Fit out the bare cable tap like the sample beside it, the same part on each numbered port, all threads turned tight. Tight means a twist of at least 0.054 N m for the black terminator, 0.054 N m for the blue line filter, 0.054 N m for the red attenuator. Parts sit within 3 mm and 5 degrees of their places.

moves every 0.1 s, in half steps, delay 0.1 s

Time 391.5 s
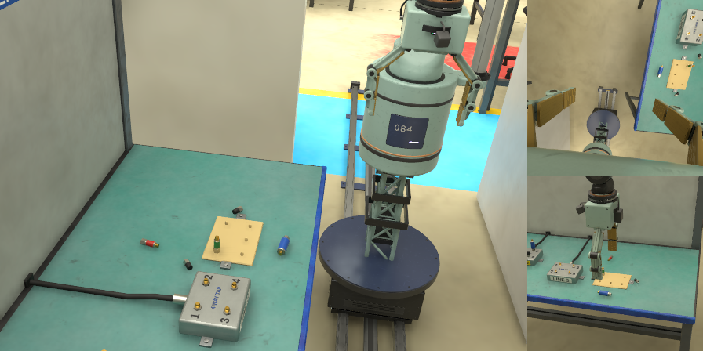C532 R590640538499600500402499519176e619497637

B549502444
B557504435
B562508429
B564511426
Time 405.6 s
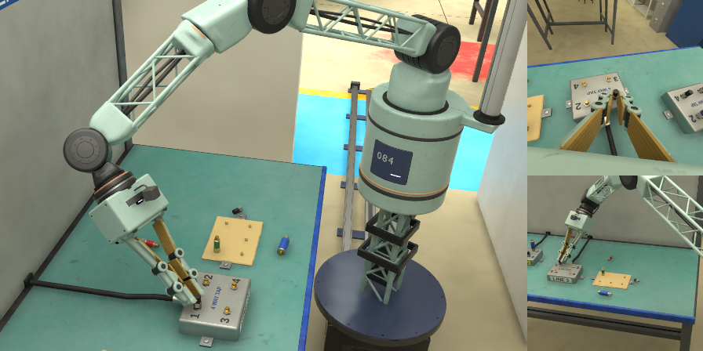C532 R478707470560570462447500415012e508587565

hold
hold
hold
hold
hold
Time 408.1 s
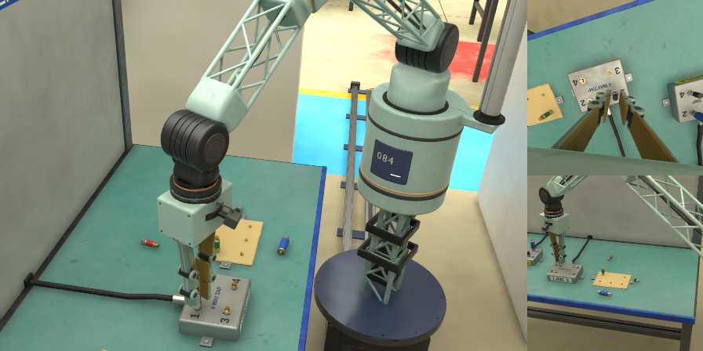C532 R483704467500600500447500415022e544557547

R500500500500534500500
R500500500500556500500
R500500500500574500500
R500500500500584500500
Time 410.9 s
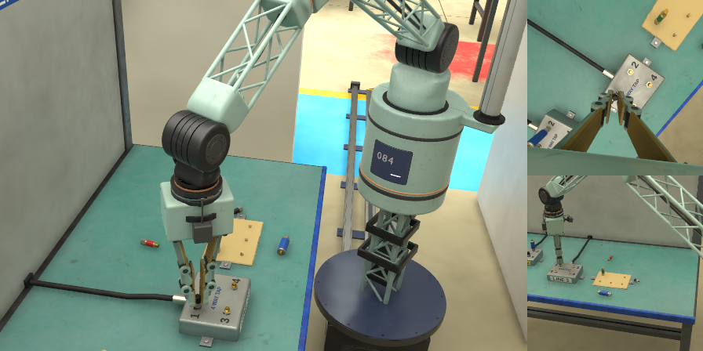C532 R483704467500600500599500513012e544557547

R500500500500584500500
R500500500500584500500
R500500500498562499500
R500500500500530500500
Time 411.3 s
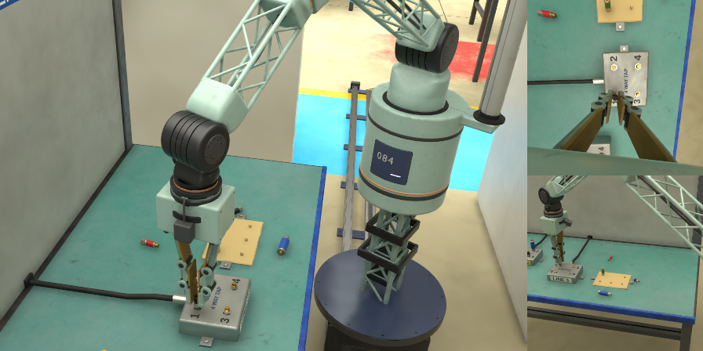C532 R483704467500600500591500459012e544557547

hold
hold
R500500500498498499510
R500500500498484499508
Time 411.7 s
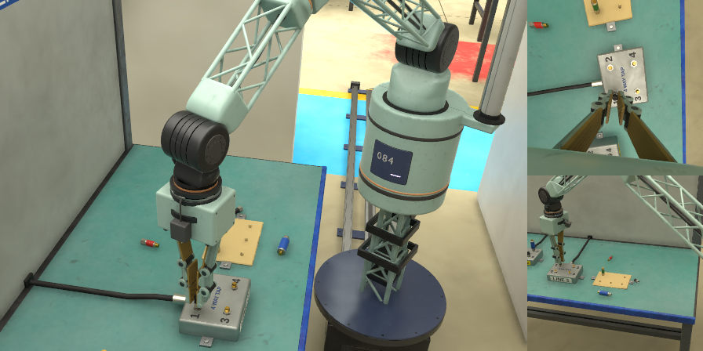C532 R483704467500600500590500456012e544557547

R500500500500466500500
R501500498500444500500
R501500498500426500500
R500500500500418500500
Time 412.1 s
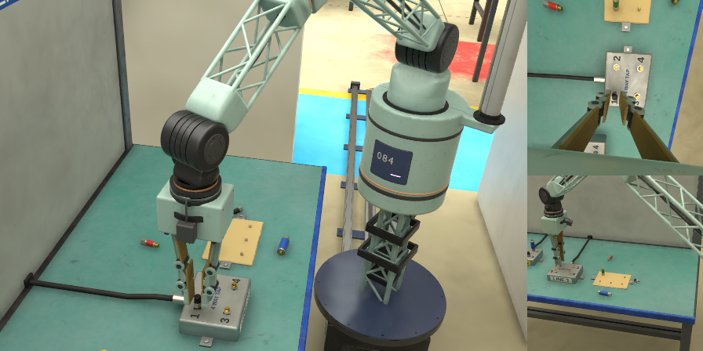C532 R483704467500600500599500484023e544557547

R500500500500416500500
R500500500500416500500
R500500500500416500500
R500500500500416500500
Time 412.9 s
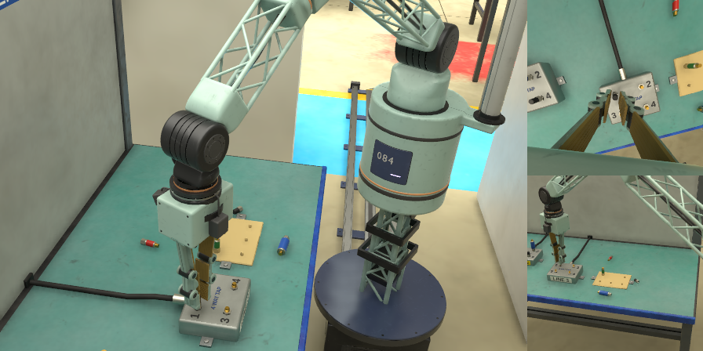C532 R483704467500600500543500591021e544557547

R500500500500416500500
R500500500500416500500
R500500500500416500500
R500500500500416500500
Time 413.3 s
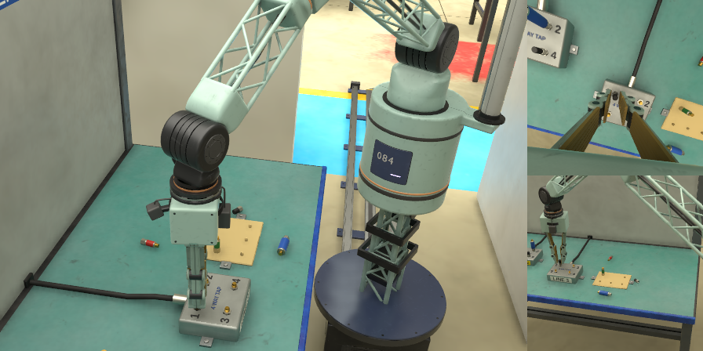C532 R483704467500600500483500599021e544557547

R500500500500416500500
R500500500500416500500
R500500500500416500500
R500500500500416500500
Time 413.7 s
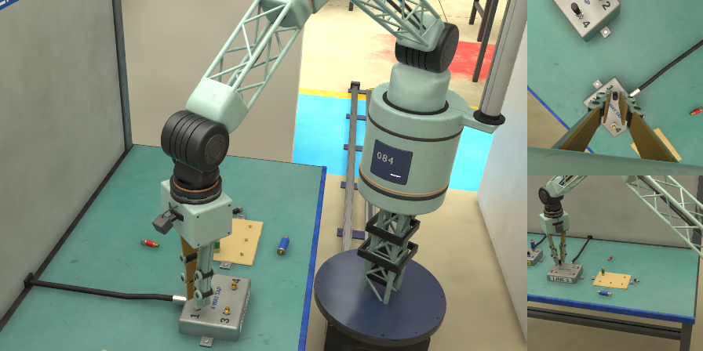C532 R483704467500600500430500571021e544557547

R500500500500416500500
R500500500500416500500
R500500500500416500500
R500500500500416500500
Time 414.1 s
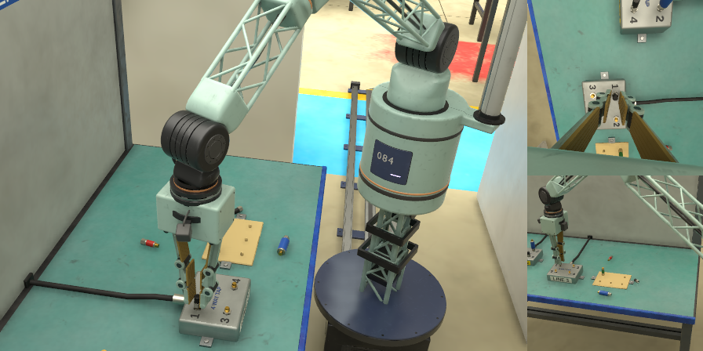C532 R483704467500600500402500518021e544557547

R500500500500416500500
R500500500500416500500
R500500500500416500500
R500500500500416500500
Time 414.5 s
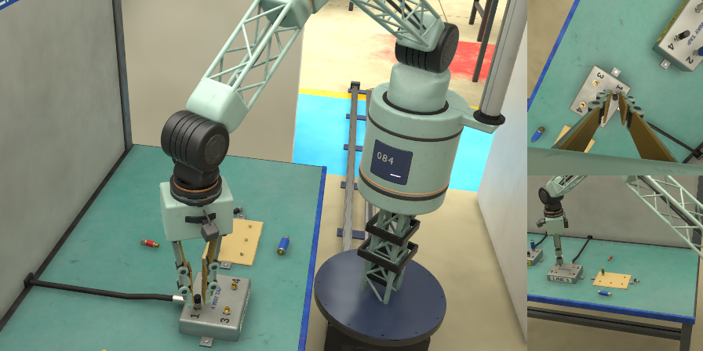C532 R483704467500600500409500458021e544557547

R500500500500416500500
R500500500500416500500
R500500500500416500500
R500500500500416500500
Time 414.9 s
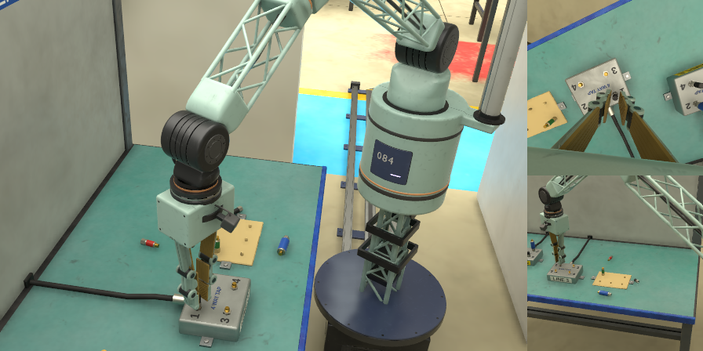C532 R483704467500600500449500414021e544557547

R500500500500418500500
R500500500500416500500
R500500500500416500500
R500500500500416500500
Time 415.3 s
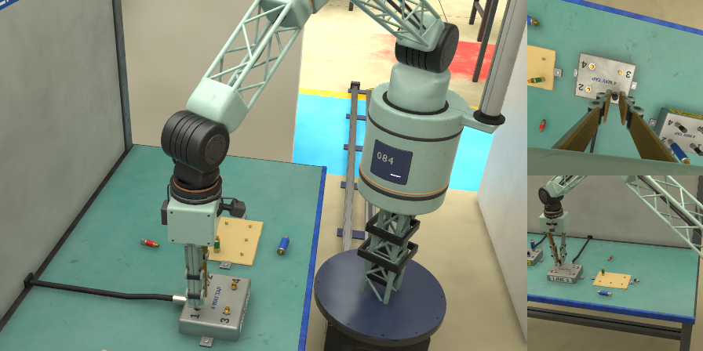C532 R483704467500600500508500400021e544557547

R500500500500416500500
R500500500500416500500
R500500500500426500500
R500500500500456500500
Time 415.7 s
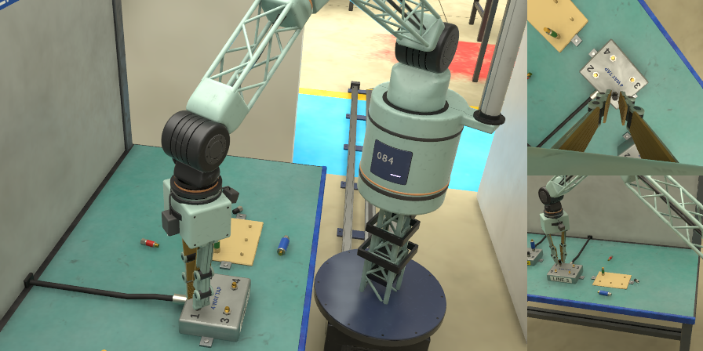C532 R483704467500600500562501421021e544557547

hold
hold
R500500500500516500479
R500500500500534500500
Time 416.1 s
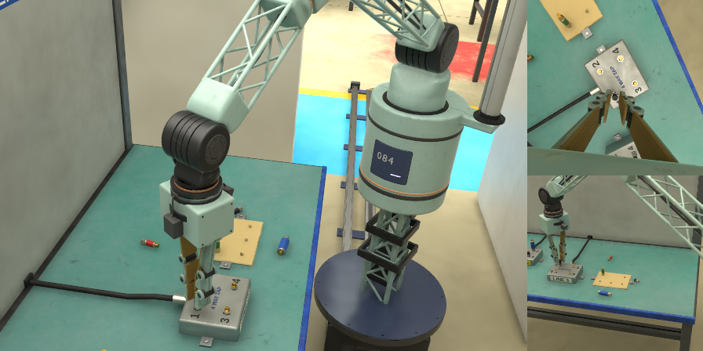C532 R483704467500600500564501423020e544557547

R500500500500558500500
R500500500500576500500
R500500500500584500500
R500500500500584500500
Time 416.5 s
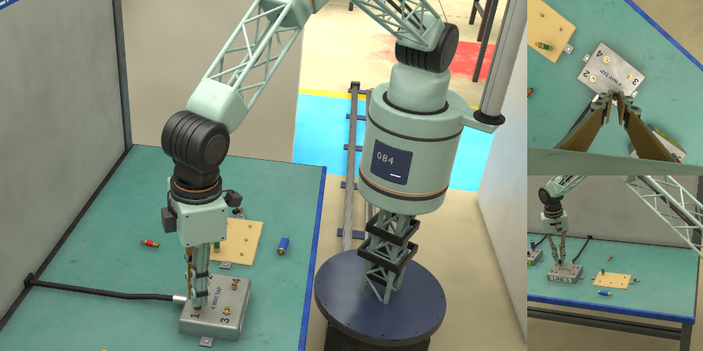C532 R483704467500600500520500402012e544557547

R500500500500584500500
R500500500500584500500
R500500500500584500500
R500500500500584500500
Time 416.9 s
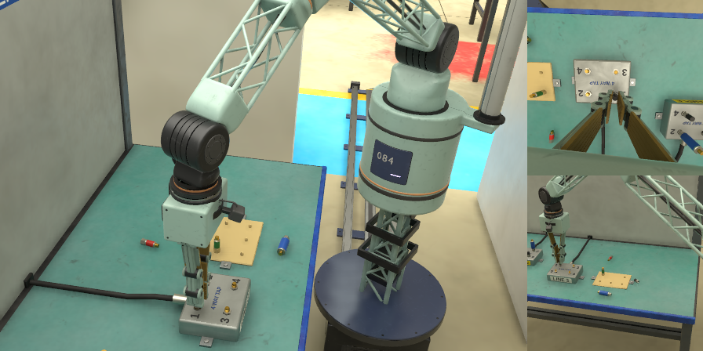C532 R483704467500600500467500405012e544557547

R500500500500584500500
R500500500500584500500
R500500500500584500500
R500500500500584500500
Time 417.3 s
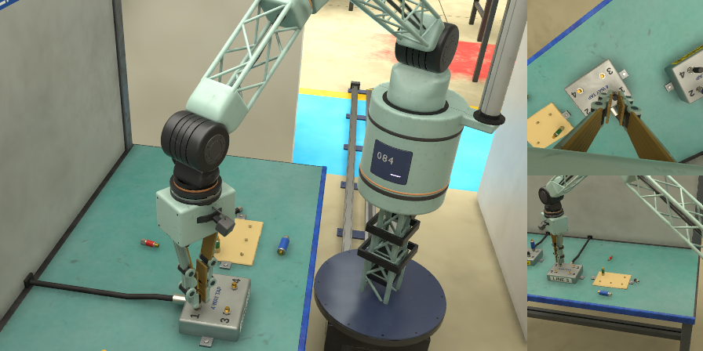C532 R483704467500600500415500448012e544557547

R502500501500584500500
R502500501500584500500
R502500501500584500500
R500500500500584500500
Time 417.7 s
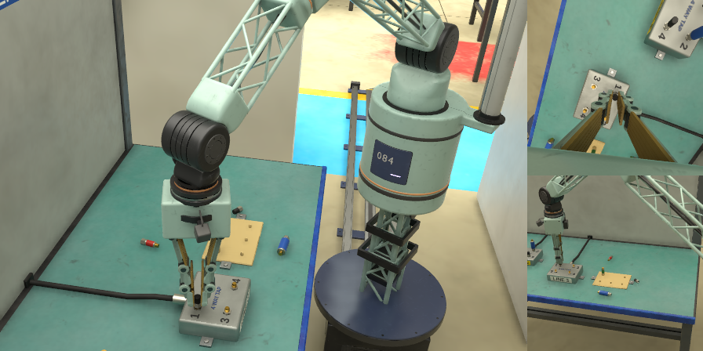C532 R483704467500600500400500506012e544557547

R502500501500584500500
R502500501500584500500
R502500501500584500500
R502500501501584498500
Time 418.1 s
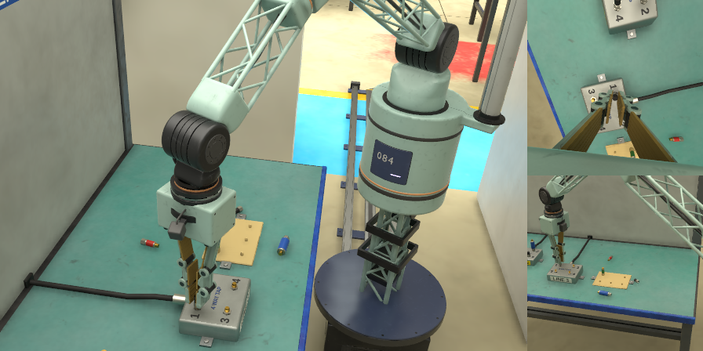C532 R483704467499600500421500562012e544557547

R502500501501584498500
R502500501500584500500
R502500501500584500500
R502500501500584500500
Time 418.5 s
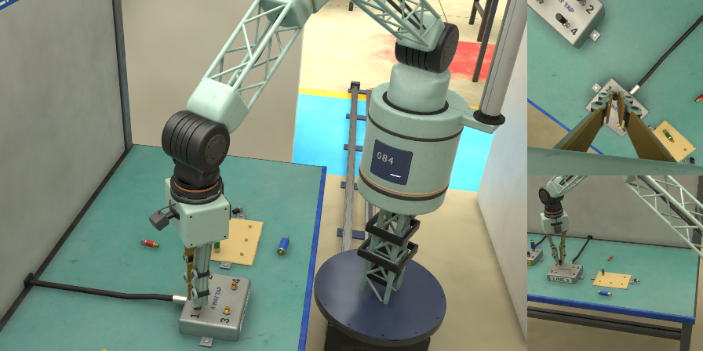C532 R483704467499600500471500596012e544557547

R502500501501584498500
R502500501500584500500
R502500501501584498500
R502500501500584500500
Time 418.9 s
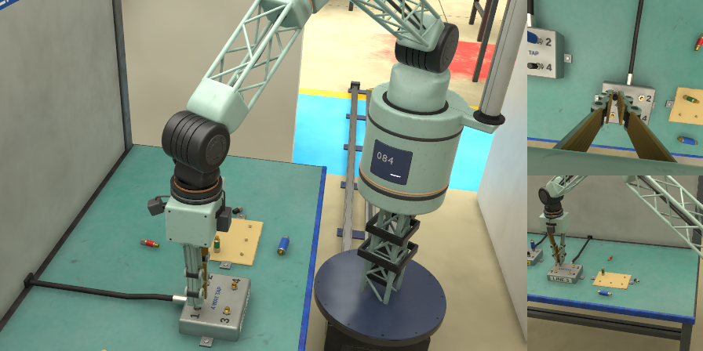C532 R483704467499600500531500595012e544557547

R502500501500584500500
R502500501500584500500
R502500501499584497500
R502500501498584499500
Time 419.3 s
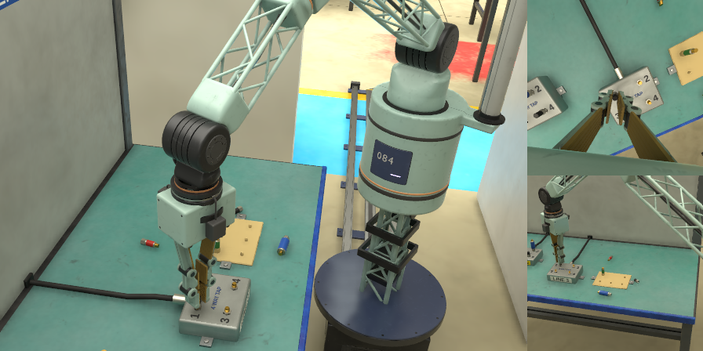C532 R483704467500600500580500560012e544557547

R502500501500584500500
R502500501501584498500
R500500500501584498500
R502500501500584500500
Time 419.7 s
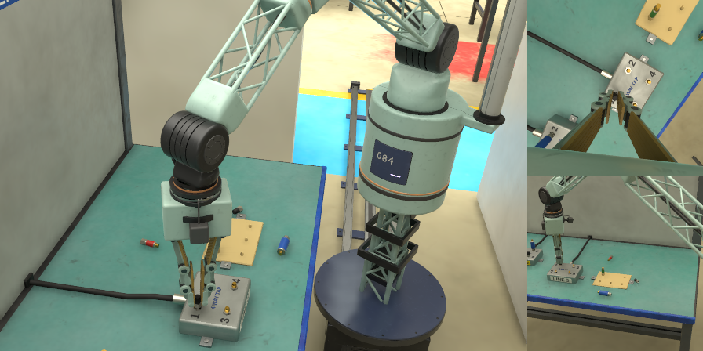C532 R483704467500600500600500504012e544557547

R502500501500584500500
R502500501500574500500
R500500500500544500500
hold
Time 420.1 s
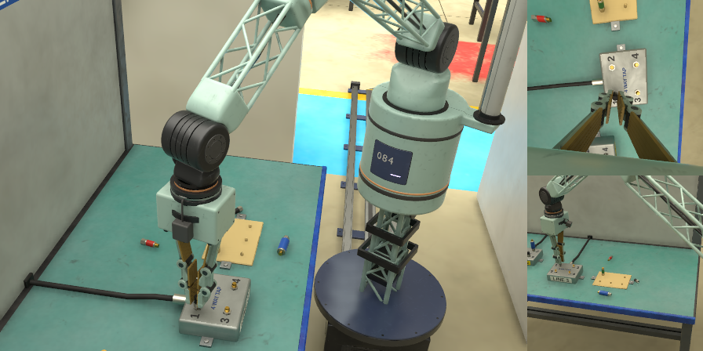C532 R483704467500600500590500456012e544557547

hold
R500500500500484500510
R500500500500466500508
R500500500500442500500
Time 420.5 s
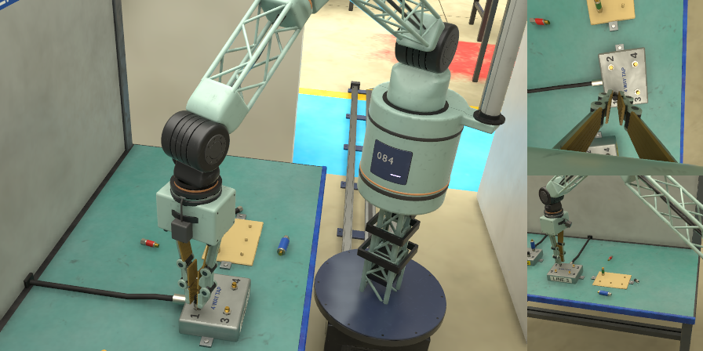C532 R483704467500600500594500466022e544557547

R500498500500426500500
R500498500500418500500
R500500500500416500500
R500500500500414500500
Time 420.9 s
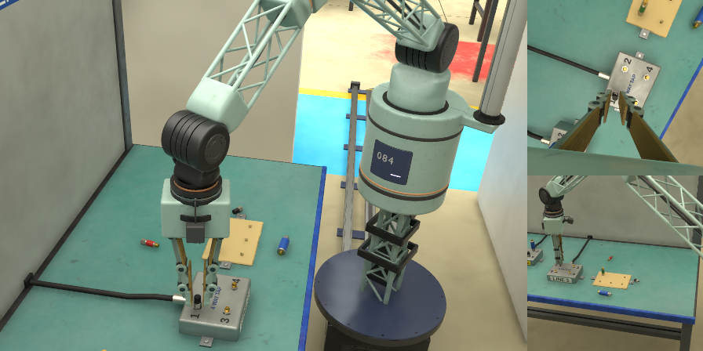C532 R483704467500600500599500514020e544557547

R500500500500416500500
R500500500500416500500
R500500500500416500500
R500500500500416500500
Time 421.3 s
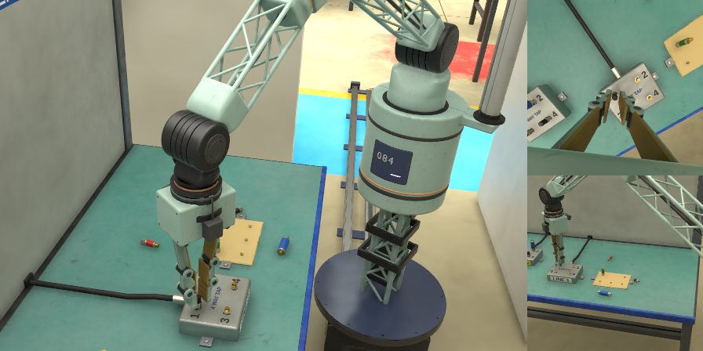C532 R483704467500600500568500574020e544557547

R500500500500416500500
R500500500500416500500
R500500500500416500500
R500500500500416500500
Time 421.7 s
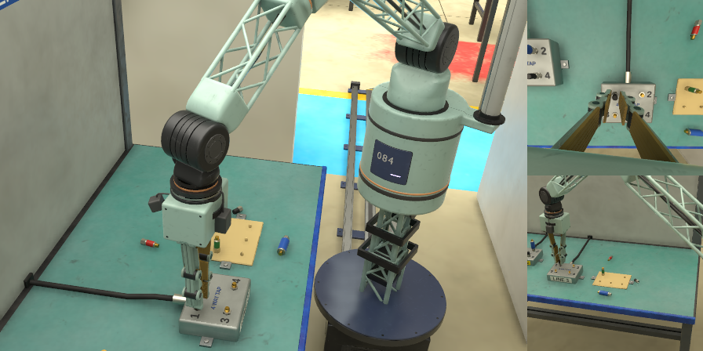C532 R483704467500600500513500599020e544557547

R500500500500416500500
R500500500500416500500
R500500500500416500500
R500500500500416500500
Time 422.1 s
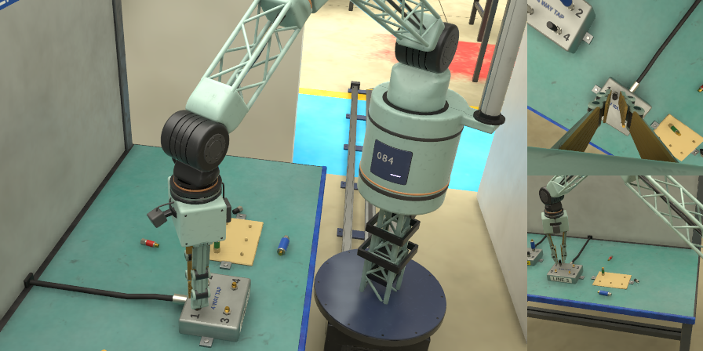C532 R483704467500600500454500589020e544557547

R500500500500416500500
R500500500500416500500
R500500500500416500500
R500500500500416500500
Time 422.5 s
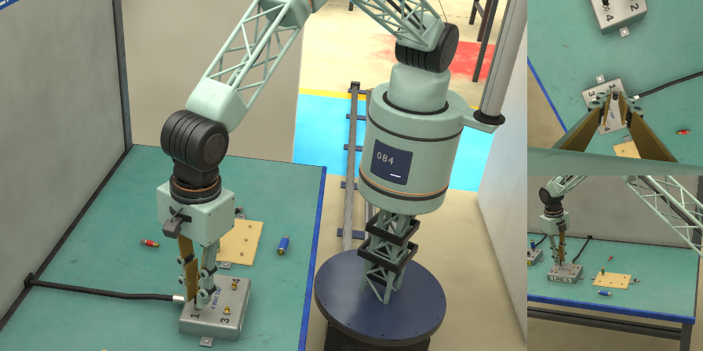C532 R483704467500600500412500547020e544557547

R500500500500416500500
R500500500500416500500
R500502500500416500500
R500500500499416502500
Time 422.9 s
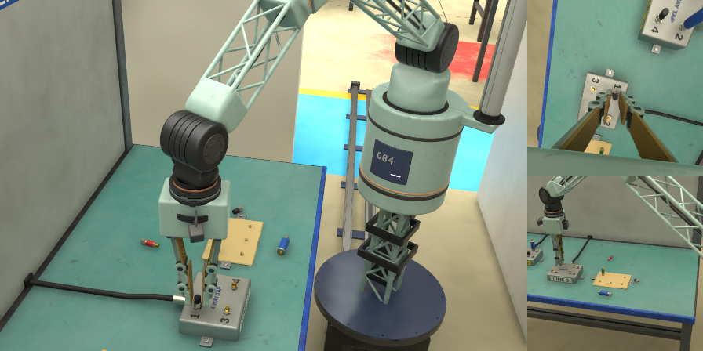C532 R483704467500600500401500488020e544558547

R500500500499416502500
R501498498500416500500
R501500498500416500500
R500500500500416500500
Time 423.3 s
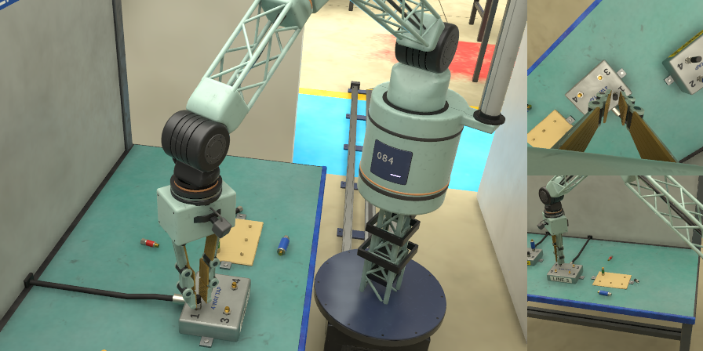C532 R483704467500600500421500439020e544557547

R501500503500416500500
R500500500500416500500
R500500500500416500500
R500500500500416500500
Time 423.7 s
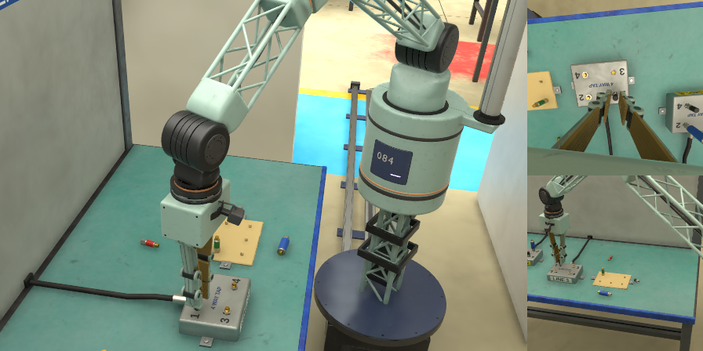C532 R483704467500600500478500403020e544557547

R500500500500416500500
R500500500500416500500
R500500500500416500500
R500500500500416500500
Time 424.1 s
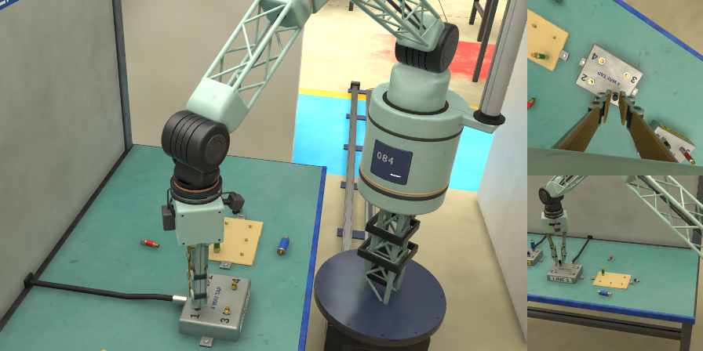C532 R483704467500600500538500407020e544557547

R500500500500428500500
R500500500500458500500
hold
R500500500500498500500
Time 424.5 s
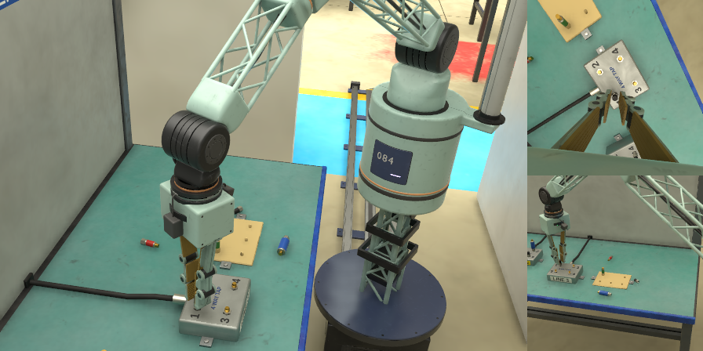C532 R483704467500600500566500425020e544557547

hold
hold
R498500499500516500480
R498500499500534500500
R500500500500558500500
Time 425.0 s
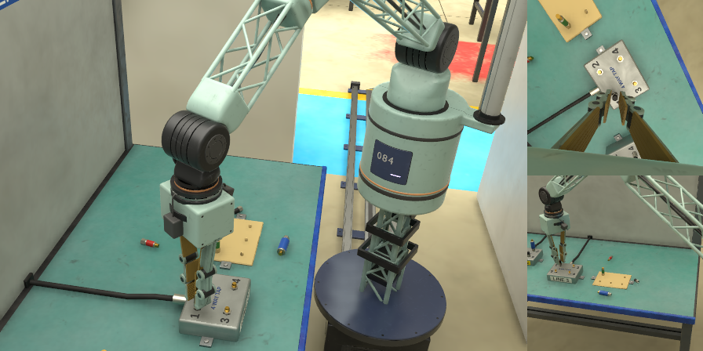C532 R483704467500600500561500421020e544557547

R502500501500574500500
R500500500500582500500
R500500500500584500500
R500500500500586500500
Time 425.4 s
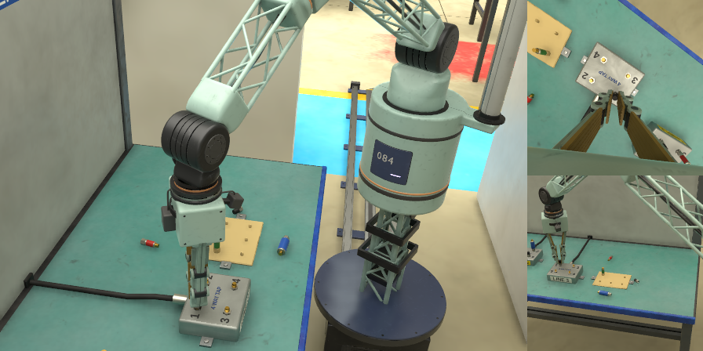C532 R483704467500600500513500401012e544557547

R500500500500584500500
R500500500500584500500
R500500500500584500500
R502500501500584500500
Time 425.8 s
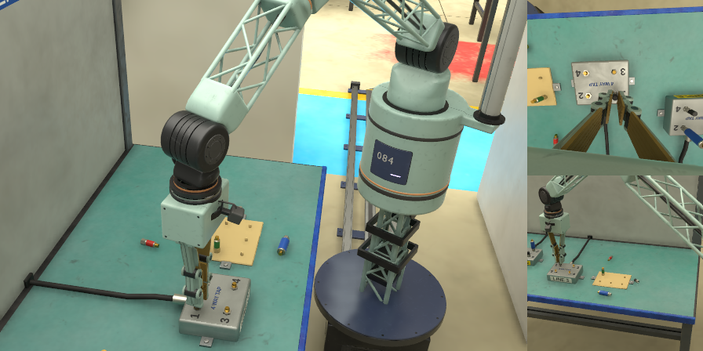C532 R483704467500600500453500411012e544557547

R500500500500584500500
R500500500500584500500
R500500500500584500500
R502500501500584500500
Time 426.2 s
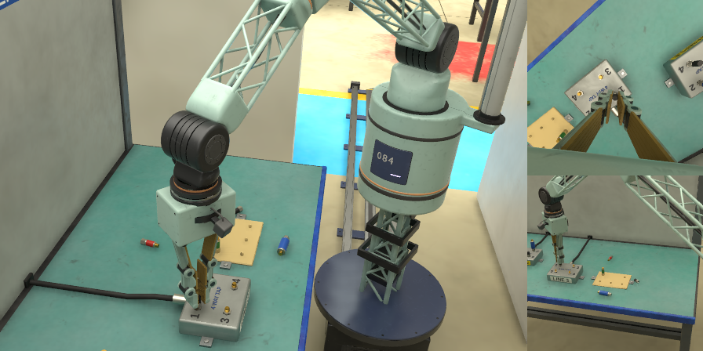C532 R483704467500600500411500454012e544557547

R502500501500584500500
R500500500500584500500
R500500500500584500500
R502500501500584500500
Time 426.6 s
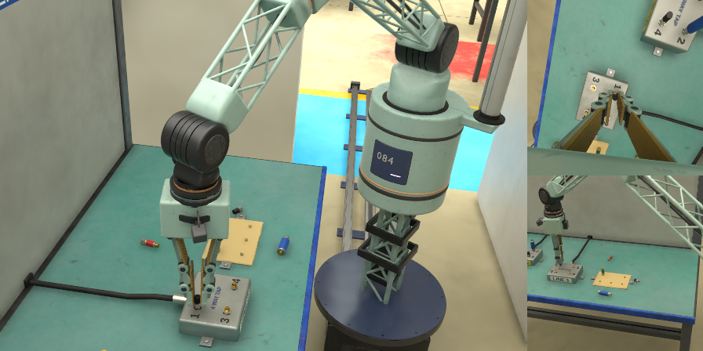C532 R483704467500600500401500513012e544557547

R502500501500584500500
R502500501500584500500
R500500500501584498500
R502500501500584500500
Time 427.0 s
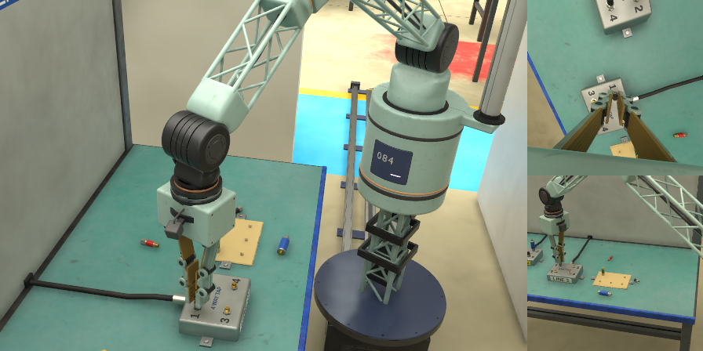C532 R483704467500600500426500567012e544557547

R502500501500584500500
R502500501500584500500
R500500500501584498500
R502500501501584498500
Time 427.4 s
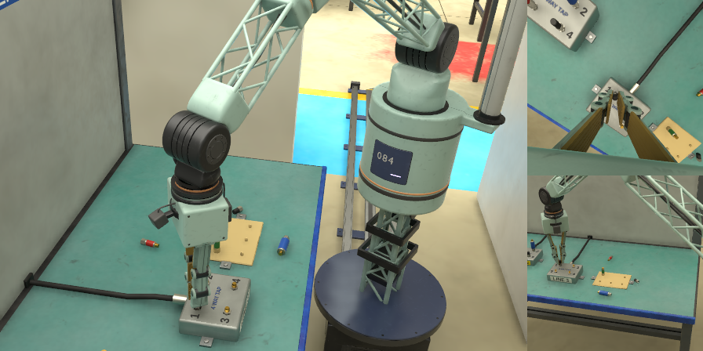C532 R483704467500600500478500598012e544557547

R502500501500584500500
R502500501500584500500
R502500501500584500500
R502500501500584500500
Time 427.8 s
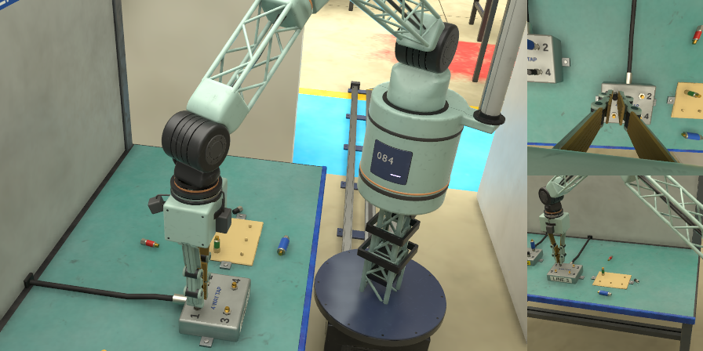C532 R483704467500600500538500593012e544557547

R502500501500584500500
R500500500501584498500
R500500500498584499500
R502500501498584499500
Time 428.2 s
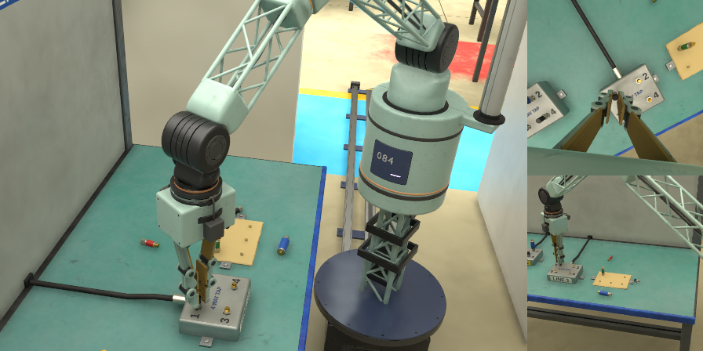C532 R483704467500600501584499554012e544558547

R502500501500584500500
R500500500501584498500
R502500501500584500500
R502500501500584500500
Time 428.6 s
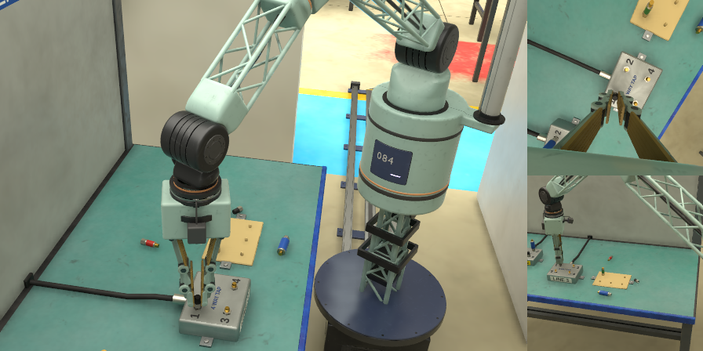C532 R483704467500600500600500496012e544557547

R500500500500574500500
R500500500501544498500
hold
hold
